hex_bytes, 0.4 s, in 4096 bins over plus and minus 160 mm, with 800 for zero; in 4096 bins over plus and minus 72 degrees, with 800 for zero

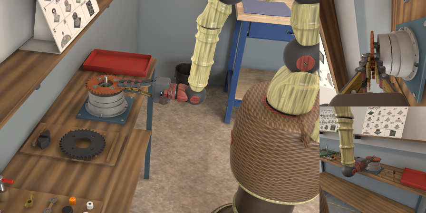R -102 688 1202, -99 0 13, 0 100 -1, 7. Base. Camera 800, 3 54 84, 100 -6 0

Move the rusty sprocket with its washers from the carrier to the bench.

8036C18008097FF7F8FFF800800800
